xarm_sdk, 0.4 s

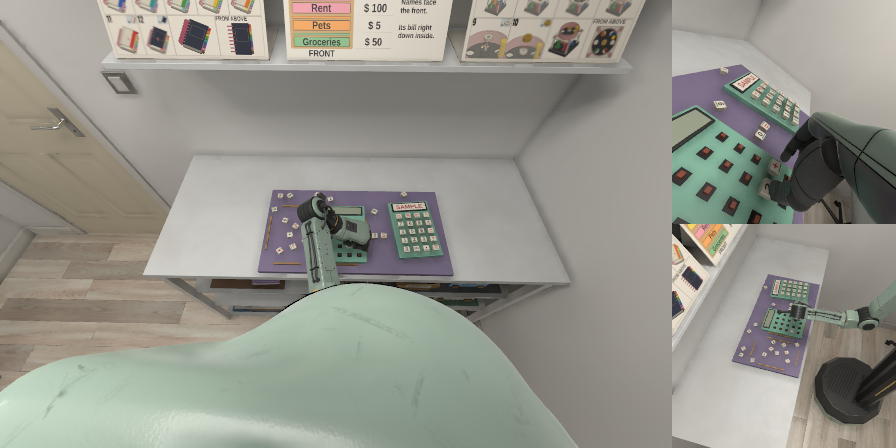R 537 87 915, 2 -8 -100, 27 -96 8, 19, tips 19 29 148, 20 83 150, 8 51 87, -14 49 78. Base. Camera 94 21 1754, 50 16 -85, 31 -95 0
arm.set_servo_cartesian([537.2, 87.2, 915.4, 175.3, 0.0, 15.7])
arm.set_gripper_position(140)
arm.move_thumb(19.4, 28.9, 148.0)
arm.move_index(20.2, 83.1, 150.0)
arm.move_middle(8.4, 50.9, 87.1)
arm.move_ring(-13.6, 48.9, 78.4)
base.move(0.0, 0.0, 0.0)

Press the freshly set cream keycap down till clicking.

arm.set_servo_cartesian([537.8, 82.9, 908.8, 175.0, 0.1, 15.6])
arm.set_gripper_position(136)
arm.move_thumb(19.7, 29.2, 148.2)
arm.move_index(19.8, 82.8, 149.9)
arm.move_middle(7.4, 52.0, 89.8)
arm.move_ring(-13.6, 48.9, 78.7)
